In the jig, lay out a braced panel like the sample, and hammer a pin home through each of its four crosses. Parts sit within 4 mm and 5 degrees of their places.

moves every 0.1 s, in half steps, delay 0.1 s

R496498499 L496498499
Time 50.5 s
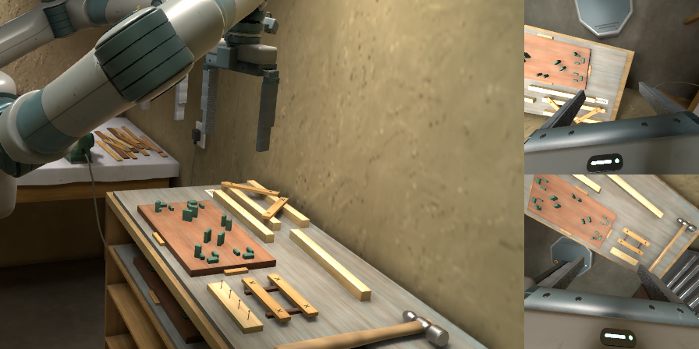C516 R495568534500600500575500434128e467523458 L442585658500600500425500566128e364532690

R496494499 L496494499
R496484499e502486502 L496484499e504488499
R498470500e502472502 L498470500e504474499
R496454499e502456502 L498454500e504458499
R496440499e501444504 L496442499e502448498
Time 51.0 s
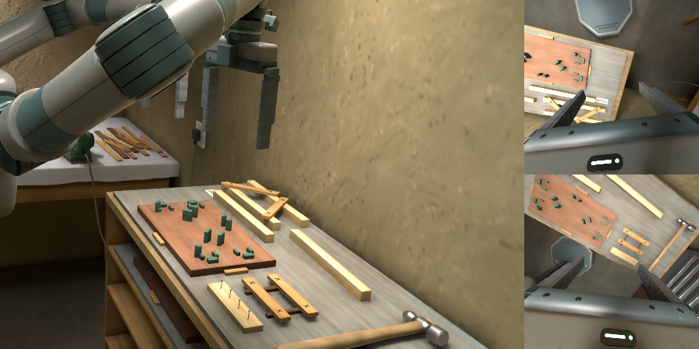C516 R495566534500600500575500434128e466521458 L442583658500600500425500566128e364530690

R496430499e499436506 L496432499e503442496
R496432499e501438506 L496432499e503442496
R496440499e501442504 L496440499e504446499
R496444499e504444503 L498444500e504448499
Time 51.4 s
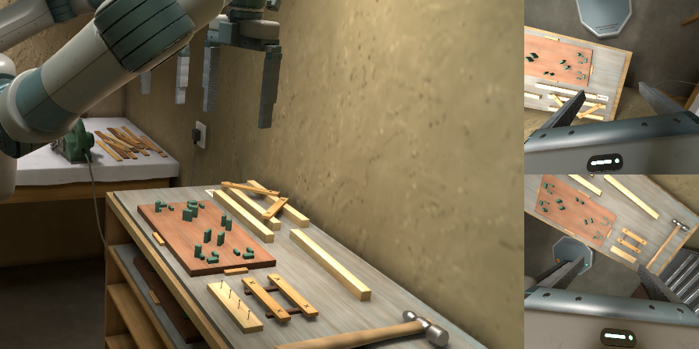C516 R495556534500600500575500434128e466512458 L442574658500600500425500566128e364521690

R498444500e504444503 L498444500e504446501
R498440500e504440503 L498440500e502444498
R496438501e504440503 L496440499e502442498
R496438501e501440504 L496438499e502442498
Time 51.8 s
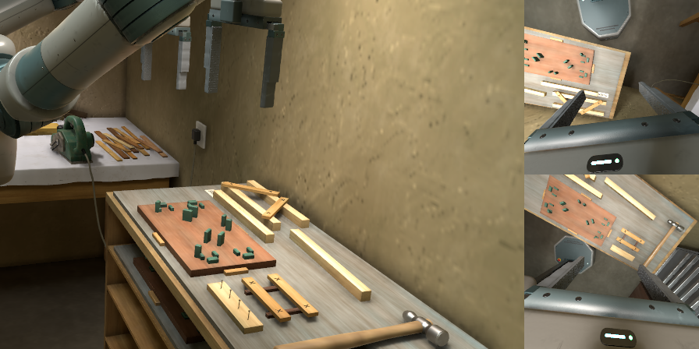C516 R495547534500600500575500434128e466503458 L442565658500600500425500566128e364512690

R496440499e502442502 L496442501e502446498
R496442499e502444502 L496442501e502448500
R496444499e504444503 L496444499e504448501
R496444499e504444503 L496444499e504446501
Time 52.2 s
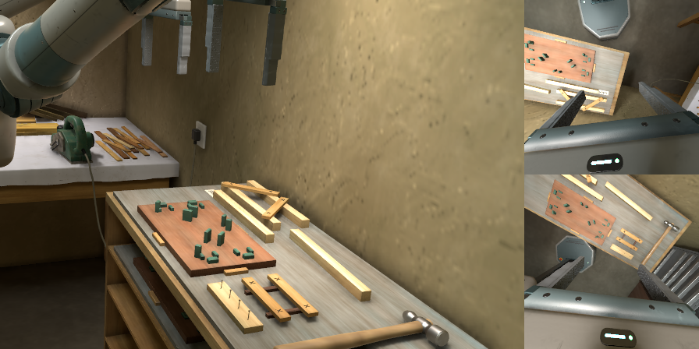C516 R495538534500600500575500434128e466494458 L442555658500600500425500566128e364503690

R496448499e506446501 L496448499e504448501
R496458499e506454501 L496458499e504454503
R496472499
hold
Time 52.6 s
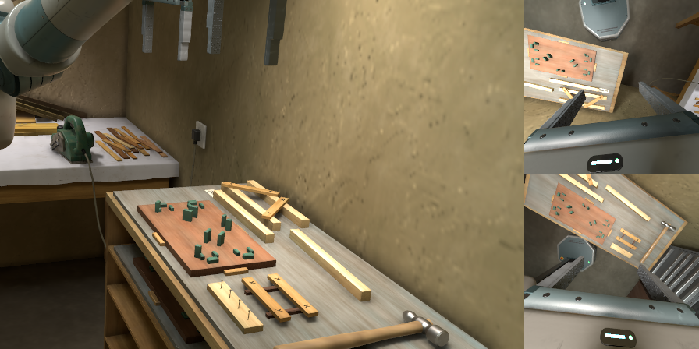C516 R495530534500600500575500434128e466485458 L442547658500600500425500566128e364494690

hold
hold
R496496499
hold
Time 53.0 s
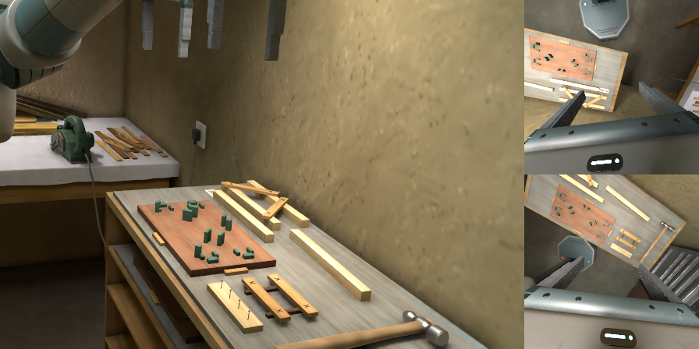C516 R495528534500600500575500434128e467484457 L442546658500600500425500566128e364493690

L496496499
hold
B498495497
B494486490
B489474481
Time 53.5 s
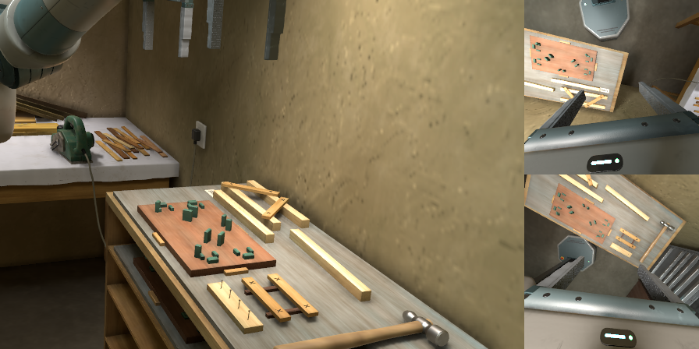C516 R495528533500600500574500433128e466484456 L443546657500600500426500567128e365493689

B484464473
B480455466
B477448462
B475444459
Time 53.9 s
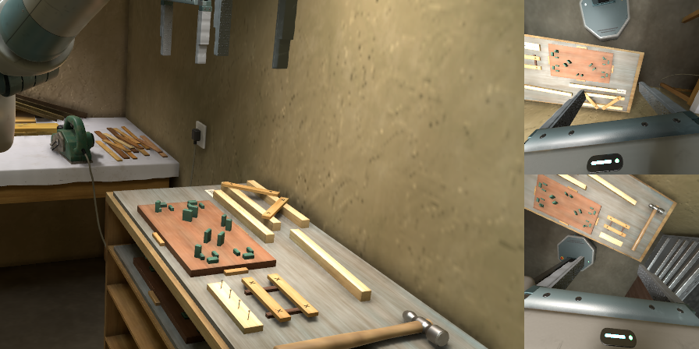C516 R500528503500600500568500427128e465484433 L459546631500600500432500573128e382492673

B475444458
B476447459
B478451463
B481457468
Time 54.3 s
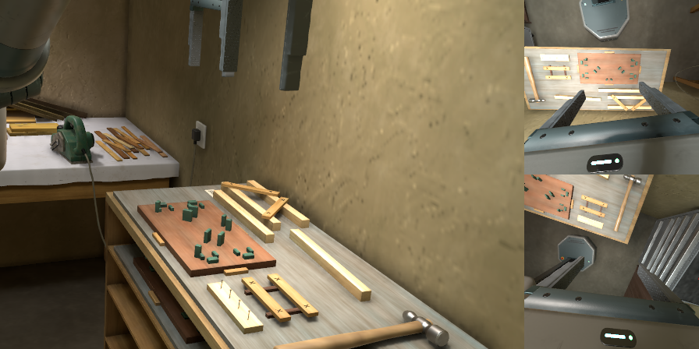C516 R504529459500600500559501419128e460484395 L479546591499600500441499581128e407492644

B485466474
B490477481
B495488490
hold
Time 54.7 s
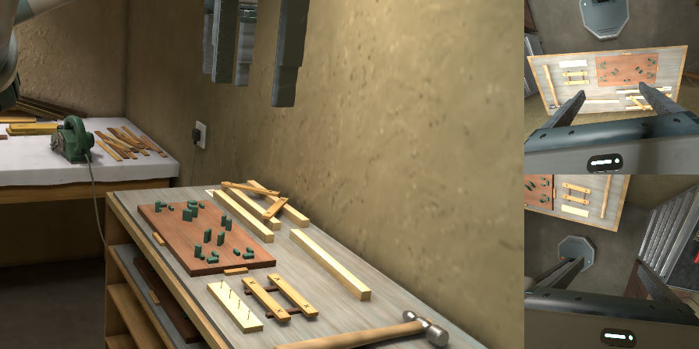C516 R502529434500600501553501415128e453483371 L487546568499600501447499585128e420493624

hold
hold
hold
hold
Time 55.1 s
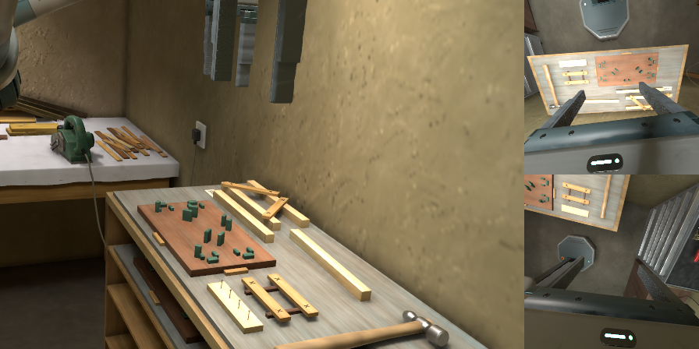C516 R502528437500600500553500415128e453483370 L486546571500600500447500585128e421493623

hold
hold
hold
hold
